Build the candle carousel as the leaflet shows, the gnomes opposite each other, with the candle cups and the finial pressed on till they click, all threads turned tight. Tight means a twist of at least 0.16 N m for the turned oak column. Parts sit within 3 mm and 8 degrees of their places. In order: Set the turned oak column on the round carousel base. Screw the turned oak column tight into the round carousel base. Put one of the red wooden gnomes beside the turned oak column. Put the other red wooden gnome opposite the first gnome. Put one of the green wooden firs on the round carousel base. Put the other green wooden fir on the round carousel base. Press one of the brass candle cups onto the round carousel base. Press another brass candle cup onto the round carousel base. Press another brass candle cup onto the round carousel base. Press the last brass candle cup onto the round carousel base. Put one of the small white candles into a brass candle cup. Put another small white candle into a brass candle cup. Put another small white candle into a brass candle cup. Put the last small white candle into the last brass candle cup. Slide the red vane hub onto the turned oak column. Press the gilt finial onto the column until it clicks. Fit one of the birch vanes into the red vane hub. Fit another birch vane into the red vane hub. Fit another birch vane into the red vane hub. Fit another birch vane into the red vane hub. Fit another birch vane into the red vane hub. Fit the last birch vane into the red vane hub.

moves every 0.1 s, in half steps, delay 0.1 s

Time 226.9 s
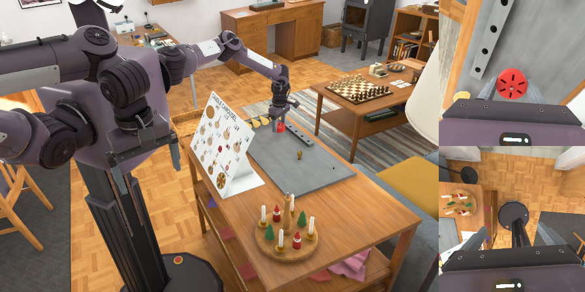C535 R457606376500600500415500447110e392533334 L555703571500600501430500428061e498591547

L483462397500506500500
L482466395498506500500
L482468395498506500500
L483468397
L482468395500504502500
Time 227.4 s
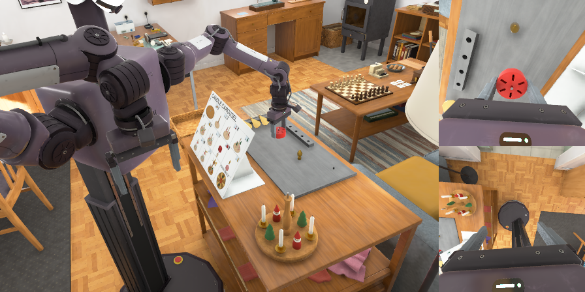C535 R457606376500600500415500447110e392533334 L551693542500600501427501432061e488586554

L482468395500506502500
L482468395500506500500
L480468396500504500500
L480468396498504500500
L482468395498506500500
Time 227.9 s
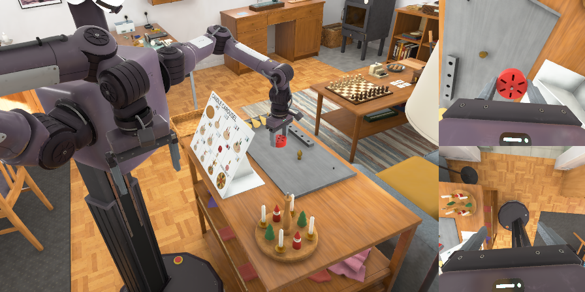C535 R457606376500600500415500447110e392533334 L547685513500600501424501435061e491586553

L483468397500506500500
Re502500502 L482468395500506500500e551498463
L482468395
L482466395500504500500
L478470396500506502500
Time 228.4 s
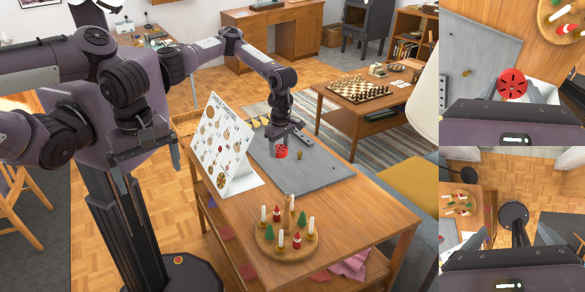C535 R457606376500600500415500447110e392533334 L542676484500600501421501439061e503586544

Re502500500 L480470396500506500500e558486435
L482468395498506500500e556468425
L482466395498506500500e553454413
L480468396500504500500e548446406
L481468398500504500500e538442400
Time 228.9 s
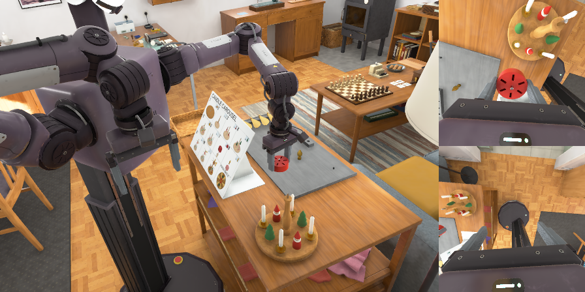C535 R457606376500600500415500447110e392533334 L538668455500600501417500444061e518579525

L484470405500506500500e528448406
L485474417e518466421
L487480435498504500500e510474439
L491486457e502472453
L496490478e501482473
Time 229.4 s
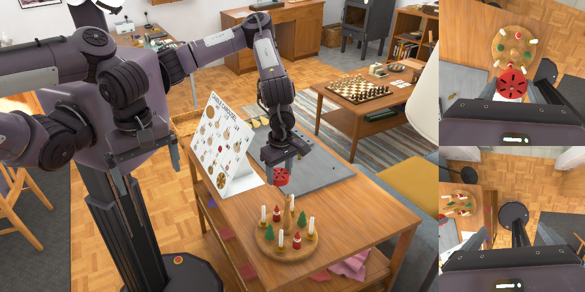C535 R457606375500600500415500447110e392533334 L534661432499600501415500447061e525567502

Le502500489
hold
hold
hold
hold
L498500502
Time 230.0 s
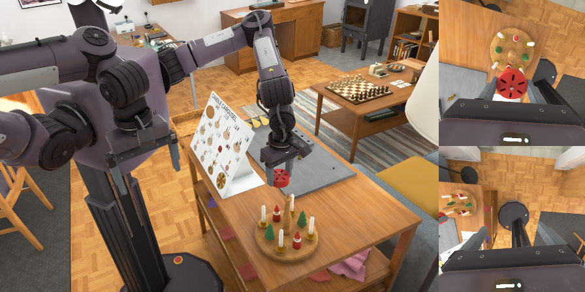C535 R457606375500600500415500447110e392533334 L534661431499600500415500447061e525565499

hold
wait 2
L505500493
L511502483
L515506474
L517508472
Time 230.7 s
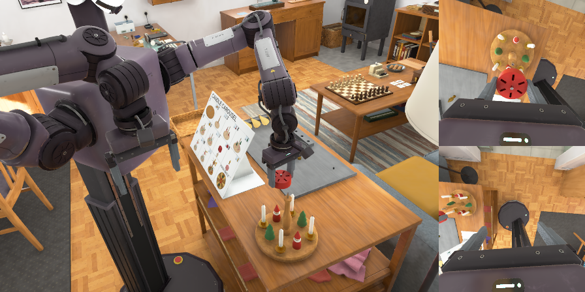C535 R457606375500600500415500447110e392533334 L535661429499600500415500447061e525565497

L516508476500500498500
L511508483
L506508491
L501508496
L500508500
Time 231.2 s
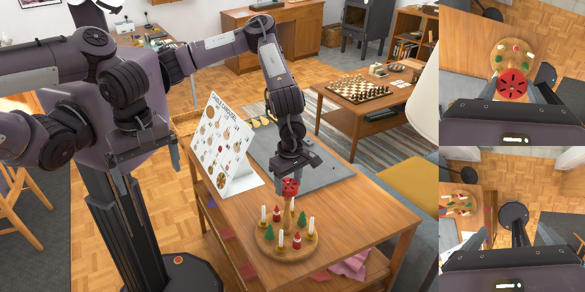C535 R457606375500600500415500447110e392533334 L539664423500600500415500447061e526567490

L498508502
L498510502
L498510500
L498506502
hold
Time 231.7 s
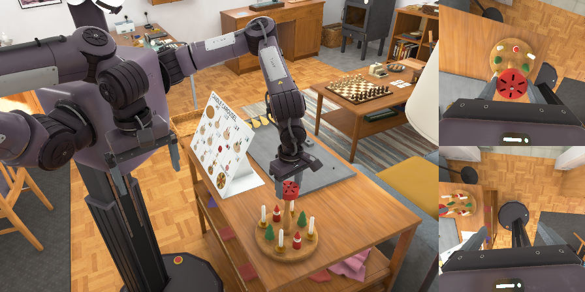C535 R457606375500600500415500447110e392533334 L539667423500600500415500447061e527568490

hold
L498506502
L498516502
L498516502
L498510502
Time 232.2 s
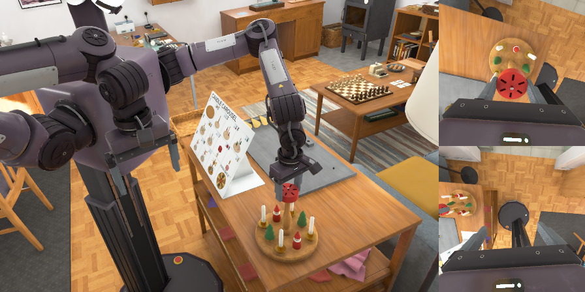C535 R457606375500600500415500447110e392533334 L539670423500600500415500447061e527570489

L498504502
hold
hold
L498500502500500500512
hold
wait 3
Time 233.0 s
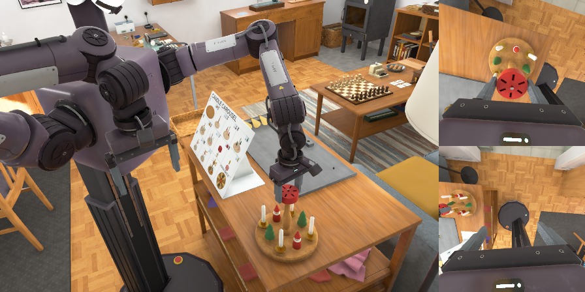C535 R457606375500600500415500447110e392533334 L539671423500600500415500447072e527570489

hold
L498486500
L498464500
L502446510500500500463
L506436527e489464525
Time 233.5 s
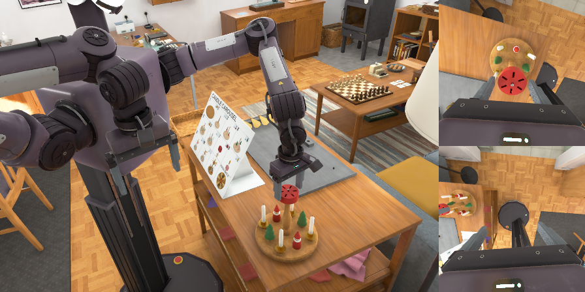C535 R457606375500600500415500447110e392533334 L540666423500600500415500447073e527569490

L513456552
L523494579
L528524596
L529538600
L528540596
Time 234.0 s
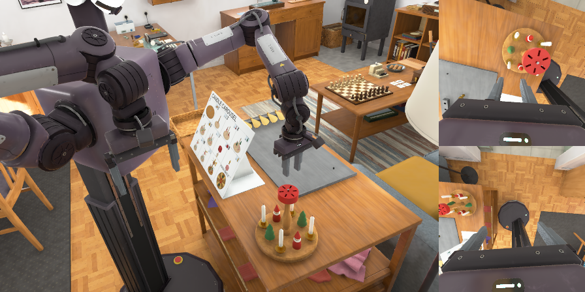C535 R457606375500600500415500447110e392533334 L546662442500600500415500447036e524565505

L528540594
L526538595
L526538595
L528538594
L527538592e476536550
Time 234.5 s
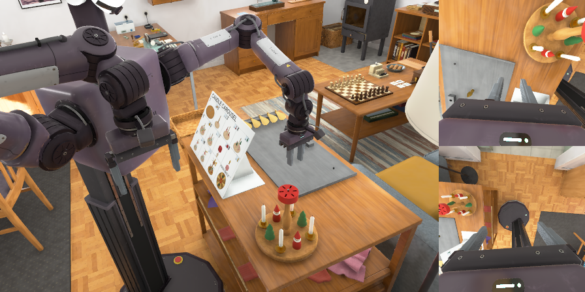C535 R457606375500600500415500447110e392533334 L554673469500600500415500447036e518573524

L528538594e475538546
L526538595e478532533
L528538594e481528526
L527538592
L525536593
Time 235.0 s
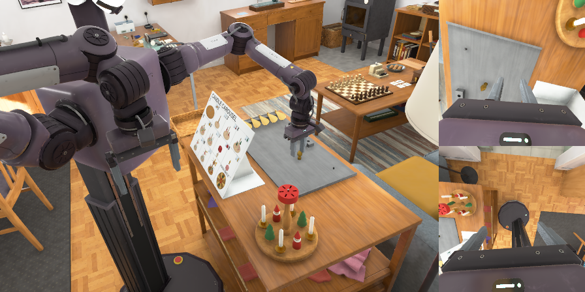C535 R457606376500600500415500447110e392533334 L562685495499600500415500447036e511582535

L526536595
L525536589
L523532581
L520526567
L515518550
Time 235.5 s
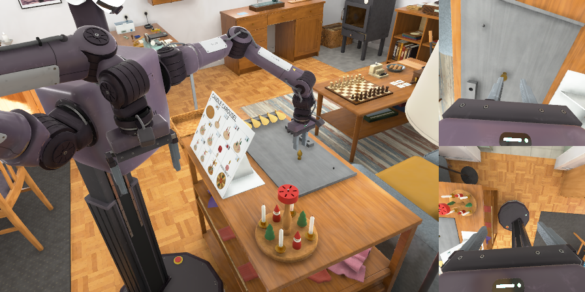C535 R457606376500600500415500447110e392533334 L570695520499600500415499447036e509585538

L506510529e501516496
L500502512e496510499
L496498503502500498500
hold
hold
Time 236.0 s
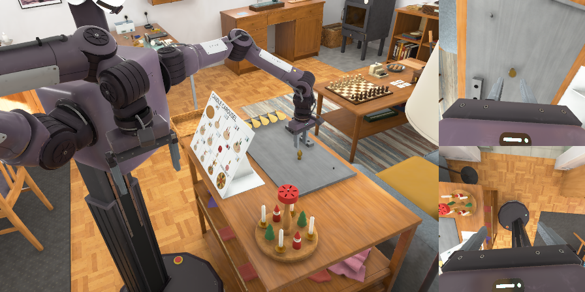C535 R457606376500600500415500447110e392533334 L572697525500600500415501447036e509588538

L498510498
L499524496
L499536496
L497542496498500500500
L498540498
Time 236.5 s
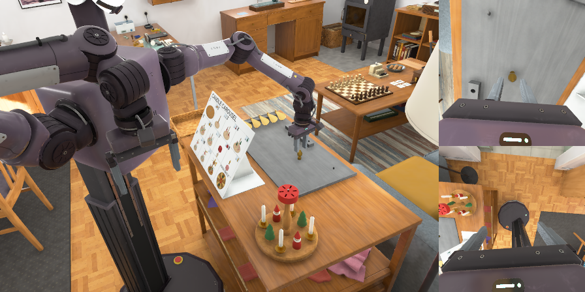C535 R457606376500600500415500447110e392533334 L572704525500600500415500447036e511590535

L498532498500500500500
L496522499
L498512498
L498504498
hold
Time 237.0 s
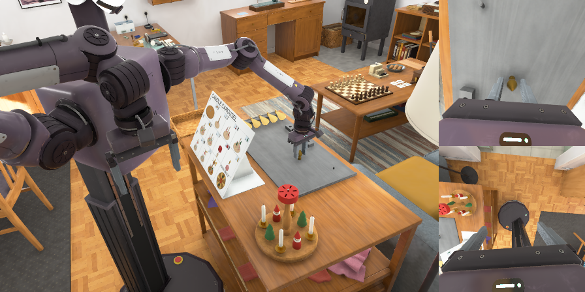C535 R457606376500600500415500447110e392533334 L572712525500600500415500447036e513594532

hold
L498498500500500500464
hold
hold
hold
hold
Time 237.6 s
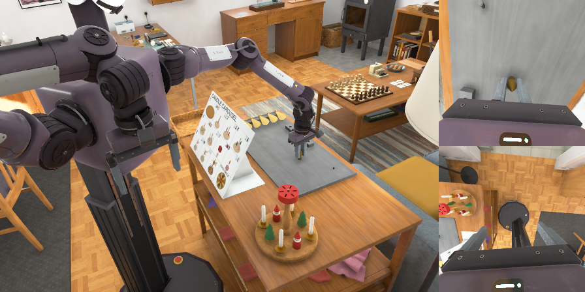C535 R457606376500600500415500447110e392533334 L572712525500600500415500447021e514594531

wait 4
L496496499
L495496497
hold
hold
L498480498
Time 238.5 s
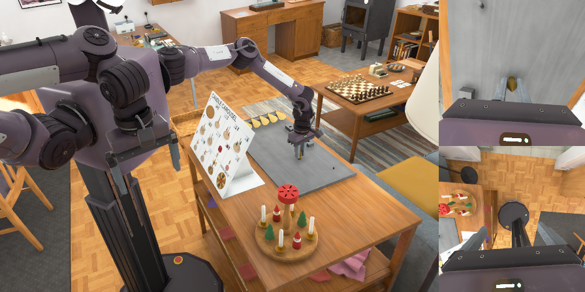C535 R457606376500600500415500447110e392533334 L572712524500600500415500447021e513594532

L498460498
L494440493
L490424482
L483420457
L476424434
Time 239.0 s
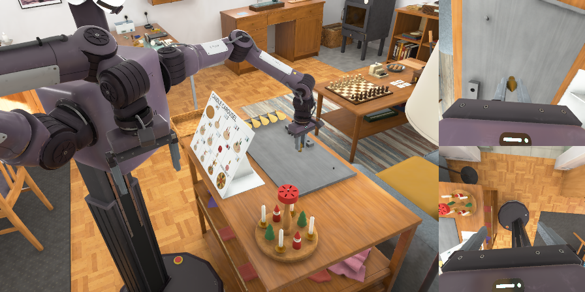C535 R457606376500600500415500447110e392533334 L571697521500600500415500447021e510589537

L468438417
L466452407
L466460403e514486487
L465460401e519484482
L464460403e523488473
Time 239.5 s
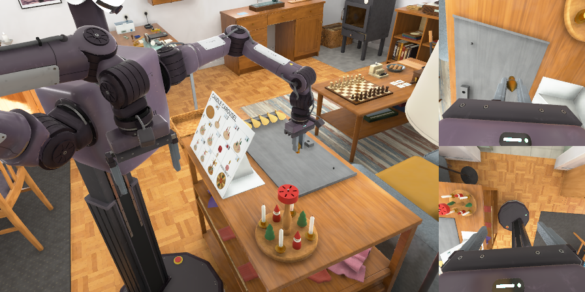C535 R457606376500600500415500447110e392533334 L563682497500600500415500447021e508584539

L462460404e526488468
L464460403
L465462401
L465462401e536480446
L464460403e534468440
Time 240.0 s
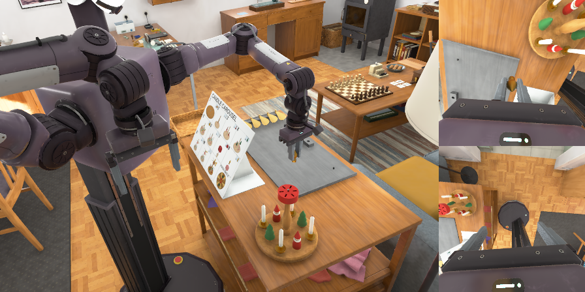C535 R457606376500600500415500447110e392533334 L553672470500600500415500447021e515581530

L464460403e532456430
L464460403e529458424
L466460403e524458421
L464462405e520462418
L468464413e512464422
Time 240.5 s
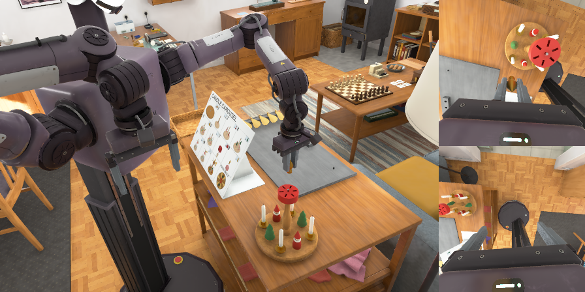C535 R457606375500600500415500447110e392533334 L544661443500600500415500447021e523570512

L471468420e505462427
L477474439
L483482459
L490490480
hold
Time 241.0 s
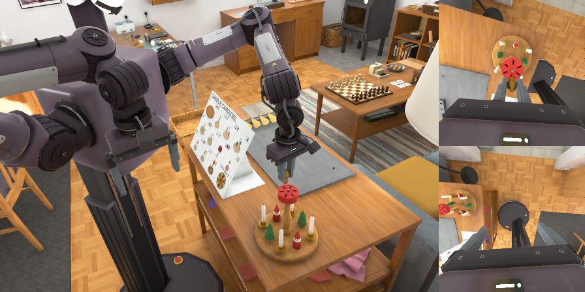C535 R456606375500600500415500447110e392533334 L537654425500600500415500447021e525562495

hold
hold
hold
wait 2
L501500504
hold
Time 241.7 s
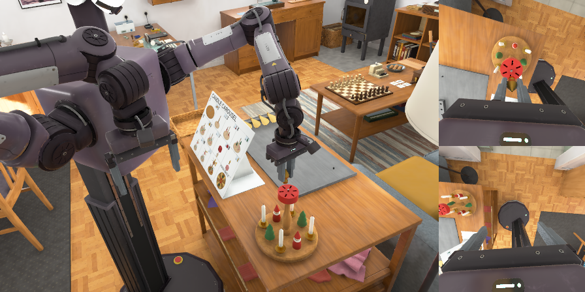C535 R457606375500600500415500447110e392533334 L537654425500600500415500447021e525562494

hold
hold
L501502496
L504506491
L504510491
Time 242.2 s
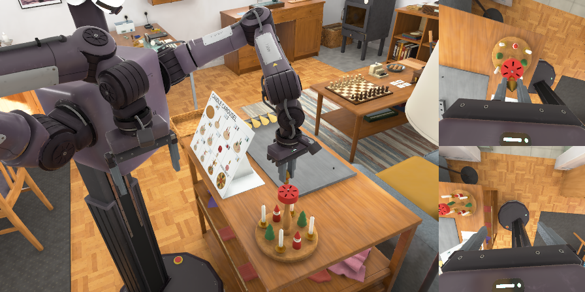C535 R457606375500600500415500447110e392533334 L538655425500600500415500447021e525562494

L505510493
L503510495
L502510498
L500508500
L498508500
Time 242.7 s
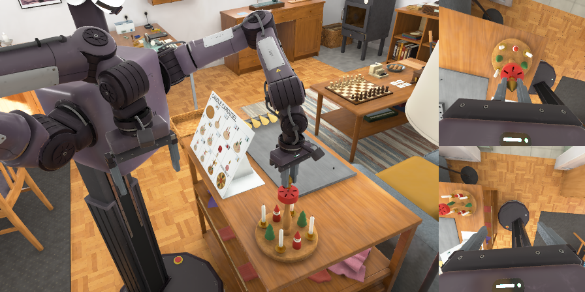C535 R457606375500600500415500447110e392533334 L540658423500600500415500447021e525564491

L496508501
L498508502
hold
L498502502
hold
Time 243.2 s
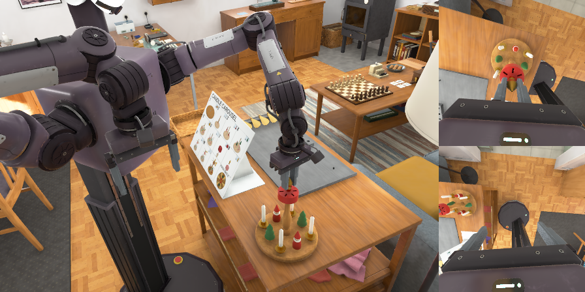C535 R457606375500600500415500447110e392533334 L540660423500600500415500447021e526565491

hold
L498498502500500500512
hold
hold
hold
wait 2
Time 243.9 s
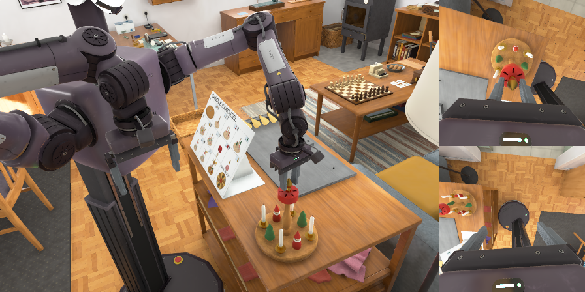C535 R457606375500600500415500447110e392533334 L540660423500600500415500447033e526565491

L498496500
L498480500
L498462500500500498468
L501452504
L503452505e490468500
L501470506
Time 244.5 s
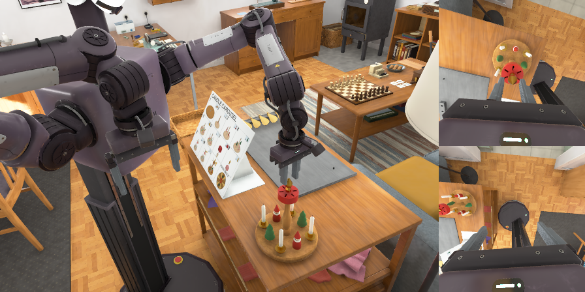C535 R457606375500600500415500447110e392533334 L540653423500600500415500447033e525562492

hold
L498508502
L500516500e500498488
L498516500
L498512500
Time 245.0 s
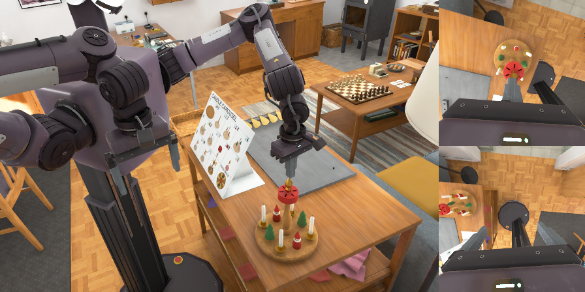C535 R457606375500600500415500447110e392533334 L541651423500600500415500447000e524558492

L496512503
L497516505
L499520504
L499522504
hold
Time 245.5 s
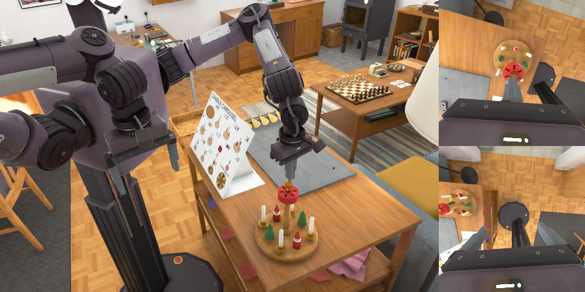C535 R456606375500600500415500447110e392533334 L540652423501600499415500447000e524559492

hold
L499498504
L500474508502498502520
L504452520500490500500
L504446538500480498500e484468532
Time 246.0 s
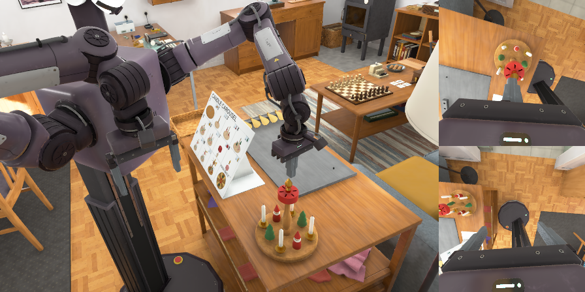C535 R457606375499600500415500447110e392533334 L541649424500600500416500446000e523558492

L509470562500470500500e483472544
L516498578500466500500
L519516584500464500500
L521522581500464500500
L521524579502464500500
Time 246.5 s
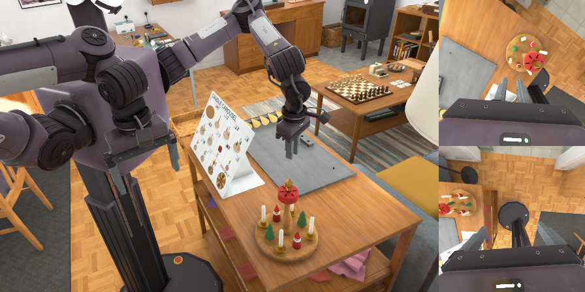C535 R456606375500600500415500447110e392533334 L545646443500600500436500423020e520555507

L519522580502464500500
L516522578500464500500
L516522578500464500500
L519522580500466500500
L519522580502464500500
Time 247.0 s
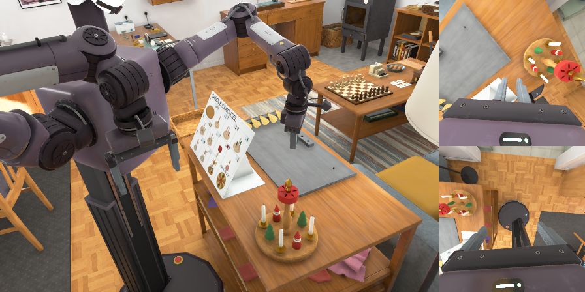C535 R457606376500600500415500447110e392533334 L551653465500600500467500406020e515563524

L518524578502464500500
L518524576500464500500
L518522578500464500500
L517522580502464498500
L516522578502464498500
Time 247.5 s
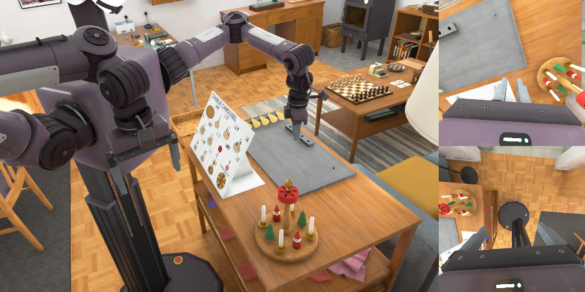C535 R457606376500600500415500447110e392533334 L557660487500600500501500400020e508572537

L516522578500466500500
L516522578500466500500
L514522577502464500500
L508522578502464500500
L500522580500464500500
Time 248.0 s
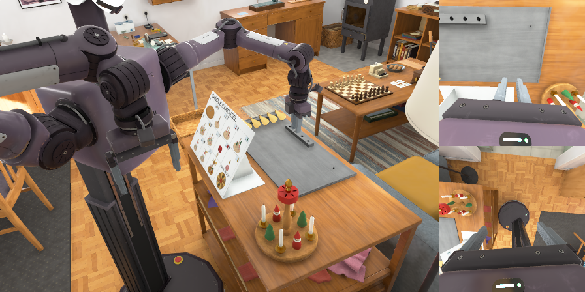C535 R457606376500600500415500447110e392533334 L562667509499600500535500406020e502579545

L490522580500464498500
L481522577502464498500
L473524575502464500500
L466522572500464500500
Re505498503 L462522573500464500500e458514523
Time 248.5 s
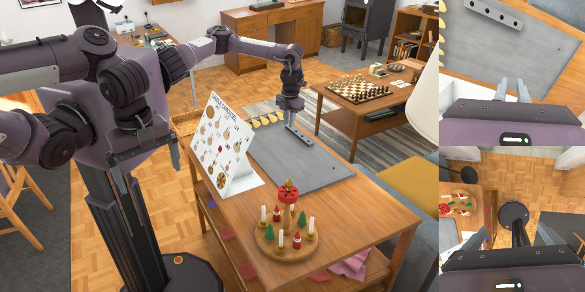C535 R457606376500600500415500447110e392533334 L558674531500600500565500424020e492586552

L460522572502464500500e459504521
L458522574502464500500e459502519
L460520572500464500500
L460522572500464500500
L460522572502464500500e472496512
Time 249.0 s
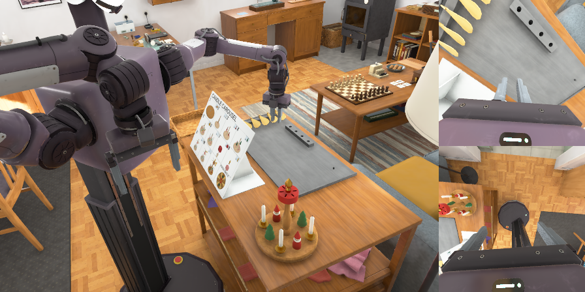C535 R457606376500600500415500447110e392533334 L548680552500600500587500451020e479589558

L460522572502464502500e477490507
L459522570503466504500e489490504
L461520567503466505500
L459520568504466509500
L459520568503468514500
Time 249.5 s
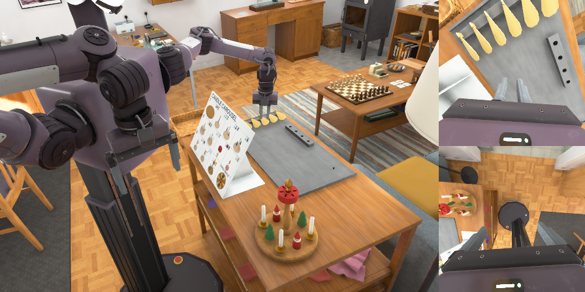C535 R457606376500600500415500447110e392533334 L537687572496600501599505484020e474587560

L459520566503468514500
L460520563503468514500
L460518562503468516500
L462516561501468516500
L462516561501468516500
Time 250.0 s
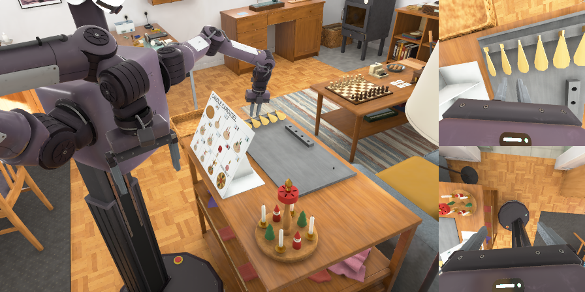C535 R457606376500600500415500447110e392533334 L526693590481598499597519515020e484587556

L465516556499472515500e568538455
L469514547499476513500e549558461
L467512539499478513500
L473508528498484511500
L484502511499492504500
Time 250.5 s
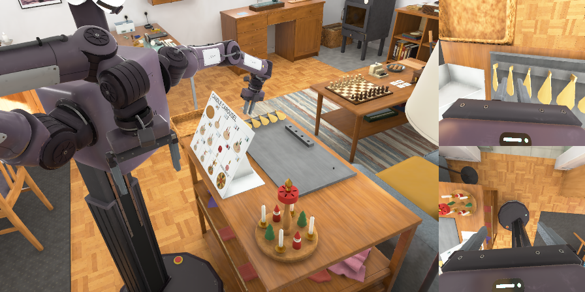C535 R457606376500600500415500447110e392533334 L519697604469595493587532537020e498598546

hold
hold
L498498498
hold
hold
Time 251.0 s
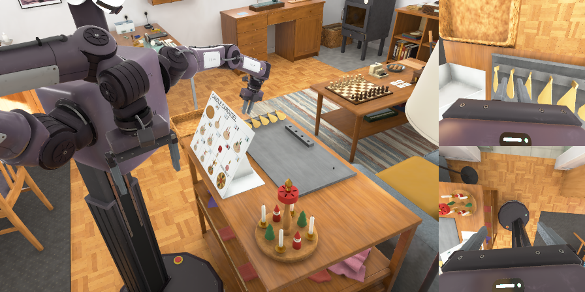C535 R457606376500600500415500447110e392533334 L518698604468594492586532539020e498601546

hold
hold
L495496497
L495496495
hold
hold
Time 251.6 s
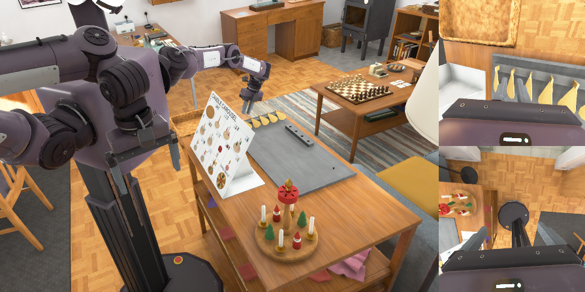C535 R457606376500600500415500447110e392533334 L518698604468594492586532539020e498600546

hold
L491514498
L484532499500502502500
L481544498
L483544495
L485532497
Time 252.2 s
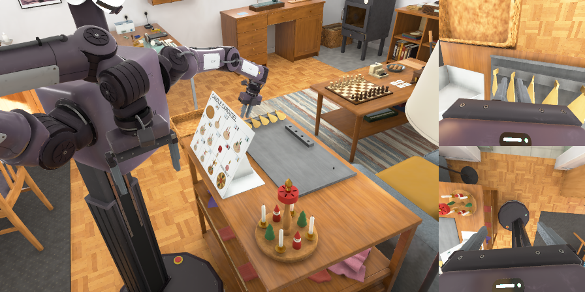C535 R457606376500600500415500447110e392533334 L515704604467594492586534538020e497603545

L489520496
L493508497
hold
hold
L498498498500500498497
